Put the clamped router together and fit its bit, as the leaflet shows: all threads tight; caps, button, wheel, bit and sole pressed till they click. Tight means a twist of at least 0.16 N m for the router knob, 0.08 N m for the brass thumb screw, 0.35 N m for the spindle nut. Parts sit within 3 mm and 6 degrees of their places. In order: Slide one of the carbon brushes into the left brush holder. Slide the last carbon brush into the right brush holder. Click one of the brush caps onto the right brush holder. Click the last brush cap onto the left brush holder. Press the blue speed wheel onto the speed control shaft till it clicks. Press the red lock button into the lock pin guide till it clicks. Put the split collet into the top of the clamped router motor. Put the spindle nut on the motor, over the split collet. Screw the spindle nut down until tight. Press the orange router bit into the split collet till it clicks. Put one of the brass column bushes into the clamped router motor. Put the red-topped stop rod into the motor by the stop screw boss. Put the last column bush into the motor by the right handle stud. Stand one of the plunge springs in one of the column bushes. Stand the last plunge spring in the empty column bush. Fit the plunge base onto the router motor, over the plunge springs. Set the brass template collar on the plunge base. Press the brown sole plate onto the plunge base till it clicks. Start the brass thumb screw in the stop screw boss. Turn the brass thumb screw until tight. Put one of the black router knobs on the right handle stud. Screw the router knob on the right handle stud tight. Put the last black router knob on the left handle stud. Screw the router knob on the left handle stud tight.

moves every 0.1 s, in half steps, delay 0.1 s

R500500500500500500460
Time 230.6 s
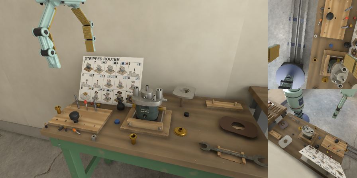C527 R451537378500600500530500595176e532392316

R508498506498506501460
R520498515498514499460
R546494536493530498500
R574490555489550497460
R598486574486564495460
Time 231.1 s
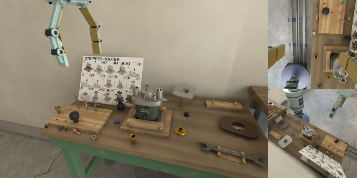C527 R463535387501600494556504583136e537392321

R607486580484572494460
R612486583483574492460
R615486586483576490460
R613486585483574490460
R613488585483574490460
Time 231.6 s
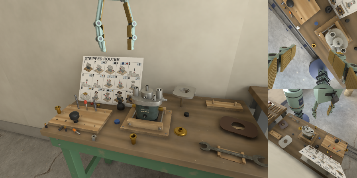C527 R492531409497598479596509527077e552394338

R615488586481574490460
R615484584481574490460
R605486578483566490471
R589490566485556491500
R564494549490540492500
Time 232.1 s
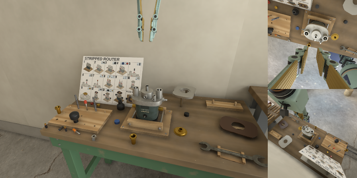C527 R519527429486594468594502467027e569399354

R543496532495526495500
R520500515497512497500
hold
hold
hold
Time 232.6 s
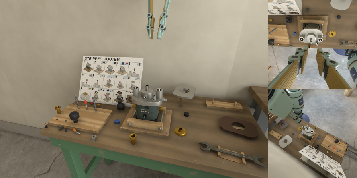C527 R523527432485593467591500459027e572400358

R498500501
R487508499501498496500
R472516495504498491500
R443534488508494483500
R419548484513492478500
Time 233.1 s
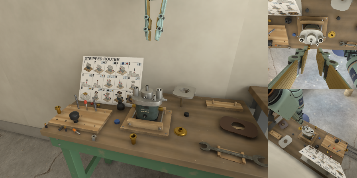C527 R516532430493595470592494461027e566402358

R398562483518490475500
R390566481522488474500
R387566478527488477500
R385568478530488480500
R385568480531488486500
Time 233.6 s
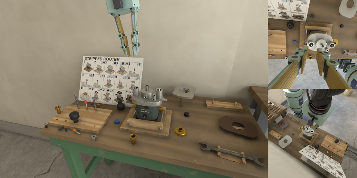C527 R490547426515598487593481468027e539410352

R383568481530486488500
R385568480530486490500
R383568481531488492500
R385566480530488496500
R383568479528486497500
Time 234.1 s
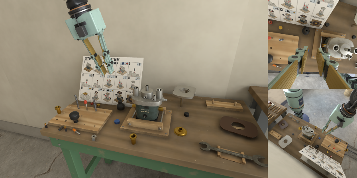C527 R460565421526596513594478473027e513422343

R385568478528488497500
R383568481528488497500
R385568480529488499500
R385568480529488501500
R385568478530488503500
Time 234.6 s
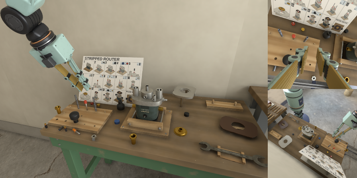C527 R430583415528589537595480477027e489440333

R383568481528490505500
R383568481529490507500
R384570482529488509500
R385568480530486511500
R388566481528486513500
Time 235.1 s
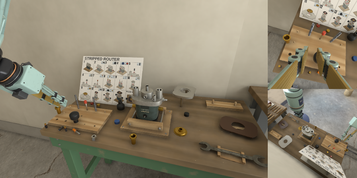C527 R400600410522578558597487481027e469465322

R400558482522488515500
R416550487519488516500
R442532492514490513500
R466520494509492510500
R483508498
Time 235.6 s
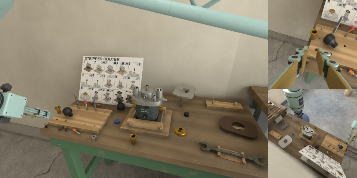C527 R381611406511571570599498486027e460481315

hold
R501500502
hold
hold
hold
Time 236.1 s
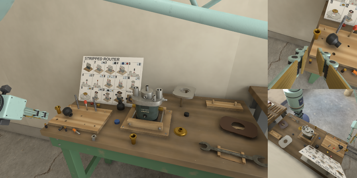C527 R381612407509570570599500488027e461480315

R501510502500492500500
R499522504500484500500
R501534504500484500500
R501540502498488501500
R500534500
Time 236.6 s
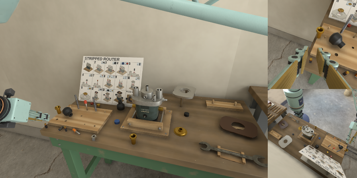C527 R381618407502571571600500497027e461480316

R498520501500496500473
R498508499
R500502500
hold
hold
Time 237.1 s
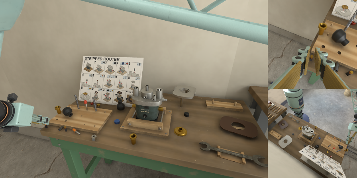C527 R380621407501570571600500499007e461481316

hold
hold
hold
R500490500
R500480500
R499470498
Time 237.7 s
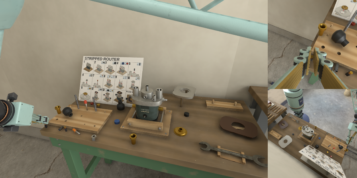C527 R380619407501570571600500499007e461480316

R502466499498502501500
R504456501
R509444502501500496500
R532424504499496482500
R558416510496492468500
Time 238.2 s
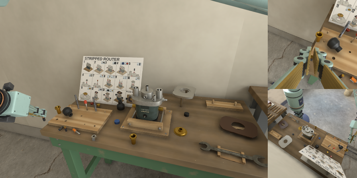C527 R385603408504570571600493502007e465469315

R586428515488490454500
R604452519484488444500
R613474520480486439500
R615484520474486439500
R612490519468488440500
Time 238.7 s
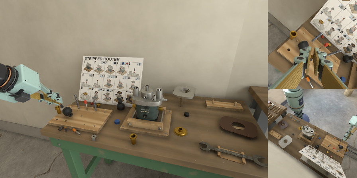C527 R412593412528574561584450522007e472458321

R613494520462488442500
R612498519455488447500
R612504519450486451500
R615510520445486454500
R612520519440486460500
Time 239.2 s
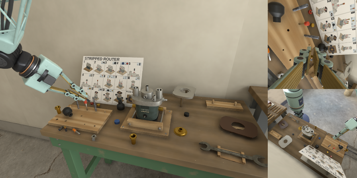C527 R441593417554577534552438558007e478460336

R612532519435486465500
R612540519433488472500
R610548519430488479500
R608554518428488484500
R595556515433490490500
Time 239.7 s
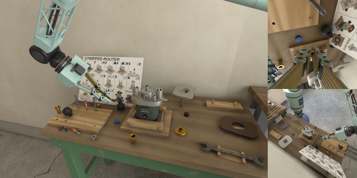C527 R467603421566575499534471590007e488475359

R575550512445494496500
R551536507463496499500
R532522504479496499500
R515510502492496500500
hold
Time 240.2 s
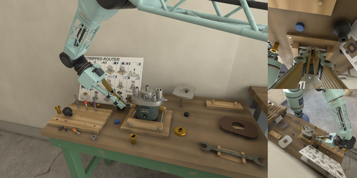C527 R479611423567571479530500596007e494488371

R500500500500500500500
hold
hold
R502500499496500501500
R504500499492500502500
R504500501488500503500
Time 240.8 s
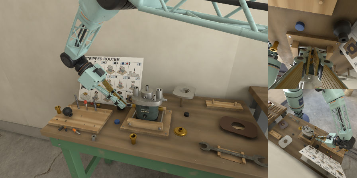C527 R480611423567571477529504596007e494488371

R504502501488500503500
R506502498488502503500
R506502498490502503500
R508500498492500502500
R510500497496500501500
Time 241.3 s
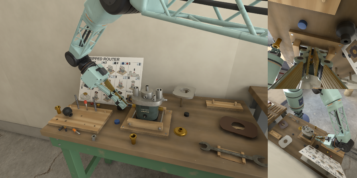C527 R481611423565570471529513595007e497491374

R512498497500500500500
R510498497
hold
hold
hold
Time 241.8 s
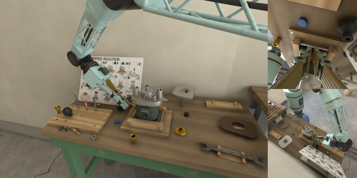C527 R483611422565570471529513595007e497488375

R506500498
R512500497
R517500494
R519500493
R515500496
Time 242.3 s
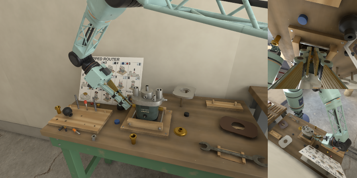C527 R486611421565570471529512595007e499485375

R510500497
hold
hold
R502500499500500500513
hold
hold
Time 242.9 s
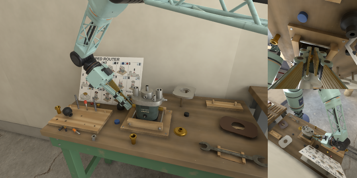C527 R487611421564571471529512595012e499484375

hold
hold
hold
R494502502
R485500504
R475502508
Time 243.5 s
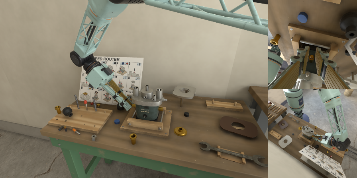C527 R486611421564571471529513595020e499485375

R469500508
R458502505494496510500
R447502495490492523506
R432502486484488543500
R418500478480484559500
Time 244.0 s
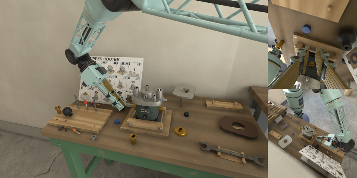C527 R471612420551580468519526595026e498486374

R409500474483482569500
R404500471488482573500
R399500468490484575500
R394498467495484576500
R388500465499484575500
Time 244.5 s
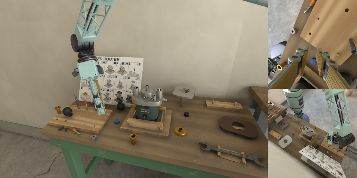C527 R448612413509593464485537592026e505465372

R382496460502482572500
R380498461507482566500
R385498462512484561500
R398498466517488549500
R416498472520492538500
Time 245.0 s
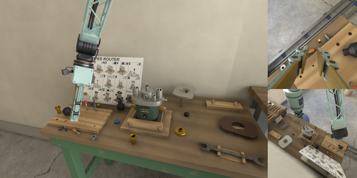C527 R418612403467589469455514588026e505456366

R441498480517496527500
R466500488510500516500
R486500495504500509500
hold
hold
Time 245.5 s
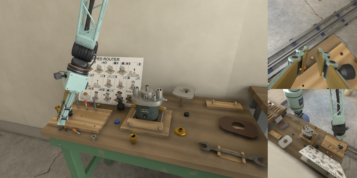C527 R409612399457587476452500588026e504453363

hold
R499510502500492500500
R497522503500486500500
R497536503500486500500
R498538501501490502500
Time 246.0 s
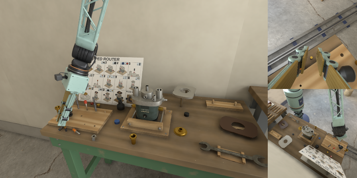C527 R409617400459587472445500583026e502458365

R499530502501494502500
R500520500500498500474
R500508500
hold
hold
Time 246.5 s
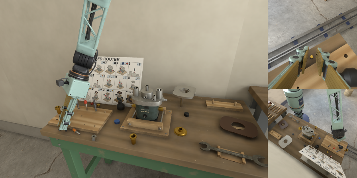C527 R409621400459587472443500582010e501462366

R500500500
hold
hold
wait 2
R500490500
R500480500
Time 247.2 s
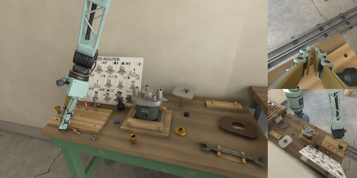C527 R409620400459587472443500582007e501462366

R500470500
R502466499
R507460494496504499500
R515448486491508498500
R531428467484518496500
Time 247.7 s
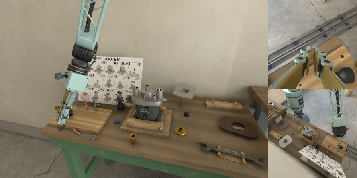C527 R410610399458586471446502584007e504454364

R548412453476530494500
R569410447465542493500
R585422451458548490500
R593444461453552487500
R596462473451554486500
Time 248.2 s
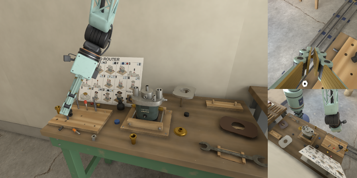C527 R429590387450580467485529594007e520430359

R599476483451556486500
R600482487451556486500
R601488490453556485500
R599492493453556485500
R598494495453556485500
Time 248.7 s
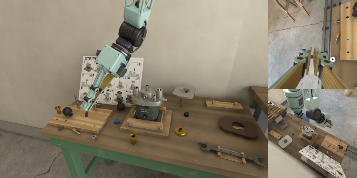C527 R457585383438571465540566564007e538422364

R598496497453558485500
R598500497453556487500
R597500500452556490500
R596502502452556490500
R593502501450556492500
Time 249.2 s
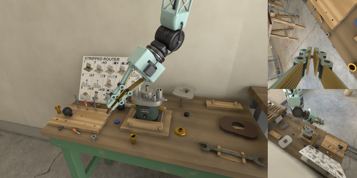C527 R480584383428564472564576510007e557418372

R591504501451554494500
R592506503451554496500
R590508506450554497500
R590510506450554498500
R591514508451554500500
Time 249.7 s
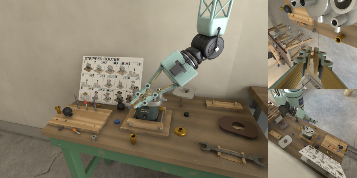C527 R507586384418555487551561440007e577421381

R589516510451556502500
R590520512452556504500
R590524514452554504500
R592534520452556506500
R594546527454556506500
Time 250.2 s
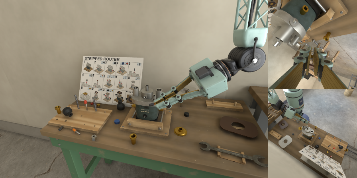C527 R529591387414550506511530405007e601431393

R591566541458554507500
R585580550462548506500
R560580555472538505500
R534568551482528501500
R504544538491516498500
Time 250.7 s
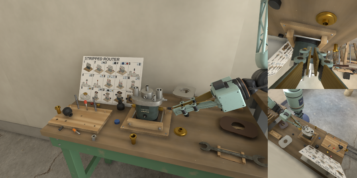C527 R547611400416548525471499404007e621454405

R485520522499506496500
R482506511
hold
hold
hold
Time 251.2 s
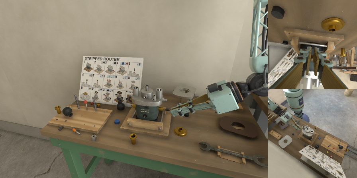C527 R545612402417550526470500405007e616455406

R496500501496496501500
R495500503492494502500
R495500503490492503500
R495500503492494502500
R493500504496496501500
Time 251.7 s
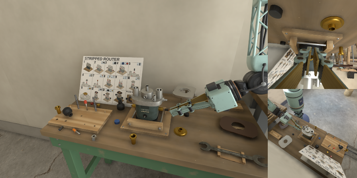C527 R544612403415550519474494404007e616454406

R490500503
R491500504
R491500504
R492500502
hold
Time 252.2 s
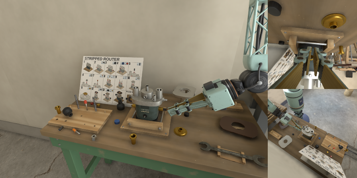C527 R541612404415550519475493404007e614453406

hold
hold
R496500501
R490500503
R483500505
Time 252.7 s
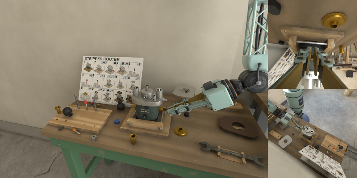C527 R540612404415550519475493404007e613453406

R479500506
R483500505
R488500503
hold
hold
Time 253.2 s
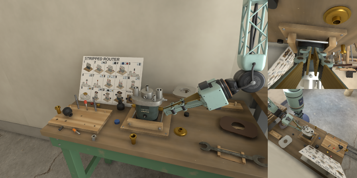C527 R537612405415550519475493404007e609453406

R498500501500500500513
hold
hold
hold
hold
hold
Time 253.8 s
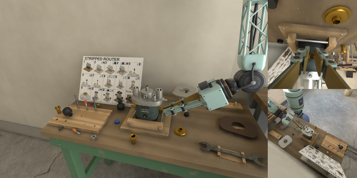C527 R537612405415550519475493404019e609453406

hold
hold
R508500498
R517500495
R527500493
R531500492
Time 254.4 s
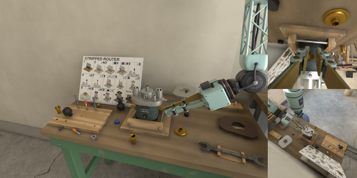C527 R540612404415550519475493404020e612453406

R541502500499500496500
R550506510500500492524
R568510532499502482500
R584516553499502473500
R584514561498502469500
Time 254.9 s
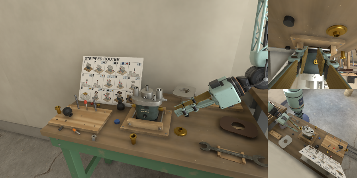C527 R556614409421558520473496404041e623447402

R573514560499504471500
R548510543498504478500
R530506527500504484500
R514504513
R505500503500502494500
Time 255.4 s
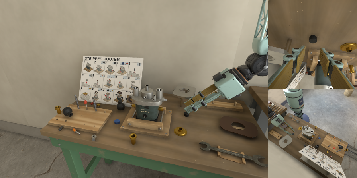C527 R568617419431570520471499404044e625440397

hold
R498500501
hold
hold
R496508501
